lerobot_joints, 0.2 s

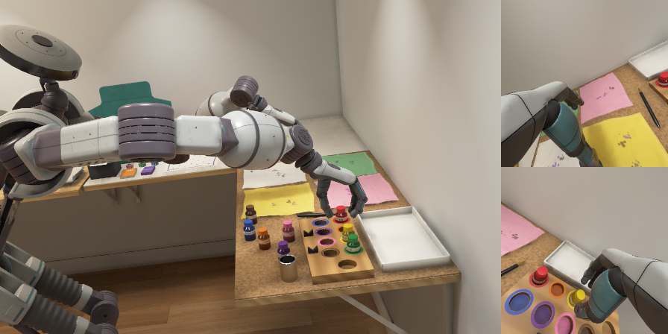R joints -39 130 52 90 67 -46 67, 887 -359 116, 1 1 -100, 98 -21 1, 44, tips 21 26 153, 30 90 155, 6 90 155. L joints 90 20 -43 96 29 -98 42, 854 47 187, 0 0 -100, -100 0 0, 119, tips 22 14 152, 30 -130 154, 6 -130 154. Torso joints 376. Base. Camera 414 -1594 759, 17 92 -34, 97 -23 -13
{"right_j1.pos": -38.5, "right_j2.pos": 130.4, "right_j3.pos": 52.4, "right_j4.pos": 90.2, "right_j5.pos": 67.0, "right_j6.pos": -46.2, "right_j7.pos": 66.8, "right_grip.pos": 37, "right_thumb_x.pos": 21.5, "right_thumb_y.pos": 25.9, "right_thumb_z.pos": 153.3, "right_index_x.pos": 29.6, "right_index_y.pos": 89.7, "right_index_z.pos": 155.0, "right_middle_x.pos": 6.1, "right_middle_y.pos": 90.3, "right_middle_z.pos": 155.0, "left_j1.pos": 90.0, "left_j2.pos": 20.1, "left_j3.pos": -42.6, "left_j4.pos": 95.8, "left_j5.pos": 29.3, "left_j6.pos": -98.1, "left_j7.pos": 42.4, "left_grip.pos": 100, "left_thumb_x.pos": 21.6, "left_thumb_y.pos": 13.5, "left_thumb_z.pos": 151.9, "left_index_x.pos": 29.9, "left_index_y.pos": -129.6, "left_index_z.pos": 153.6, "left_middle_x.pos": 5.8, "left_middle_y.pos": -130.2, "left_middle_z.pos": 154.5, "t1.pos": 375.9, "forward.pos": 0.0, "left.pos": 0.0, "turn_left.pos": 0.0}

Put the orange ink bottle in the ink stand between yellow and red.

{"right_j1.pos": -36.5, "right_j2.pos": 127.9, "right_j3.pos": 51.6, "right_j4.pos": 97.7, "right_j5.pos": 63.2, "right_j6.pos": -49.1, "right_j7.pos": 72.0, "right_grip.pos": 37, "right_thumb_x.pos": 21.4, "right_thumb_y.pos": 25.2, "right_thumb_z.pos": 152.9, "right_index_x.pos": 30.1, "right_index_y.pos": 88.8, "right_index_z.pos": 155.1, "right_middle_x.pos": 6.1, "right_middle_y.pos": 90.3, "right_middle_z.pos": 155.0, "left_j1.pos": 90.0, "left_j2.pos": 20.1, "left_j3.pos": -42.7, "left_j4.pos": 95.7, "left_j5.pos": 29.2, "left_j6.pos": -98.1, "left_j7.pos": 42.4, "left_grip.pos": 100, "left_thumb_x.pos": 21.6, "left_thumb_y.pos": 13.5, "left_thumb_z.pos": 151.9, "left_index_x.pos": 29.9, "left_index_y.pos": -129.6, "left_index_z.pos": 153.6, "left_middle_x.pos": 5.8, "left_middle_y.pos": -130.2, "left_middle_z.pos": 154.5, "t1.pos": 375.7, "forward.pos": 0.0, "left.pos": 0.0, "turn_left.pos": 0.0}
